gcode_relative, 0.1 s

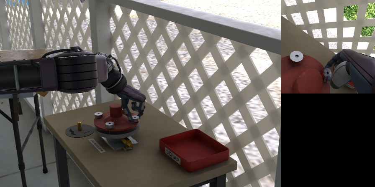R 536 -305 84, 0 0 -100, 86 -50 0, 6, tips 3 27 103, 15 54 104, 5 37 53, -8 35 47, -18 35 43. Base. Camera -300 -1114 613, 68 64 -36, 67 -74 -3

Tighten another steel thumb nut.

G91 G1 X-0.8 Y-0.8 Z-0.5 A0.2 B0.0 C-1.5 S0.0
M100 (thumb) 1.0 0.0 -1.0
M100 (base) 0.0 0.1 0.0
